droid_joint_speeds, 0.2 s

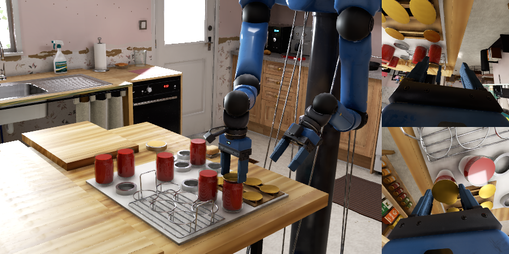R joints -38 45 56 0 -101 -139, 555 152 121, 0 0 -100, -6 -100 0, 63. L joints 12 -24 140 16 -76 -21, 412 226 152, 67 -13 -73, 19 98 0, 76. Torso joints 835. Base. Camera 1476 1027 669, -62 -72 -30, -76 65 1

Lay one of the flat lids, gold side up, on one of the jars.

[0.00, 0.00, 0.01, 0.00, 0.00, 0.00, 0.17, 0.00, 0.00, 0.00, 0.00, 0.00, 0.00, 0.19, 0.000, 0.000, 0.000, 0.00]
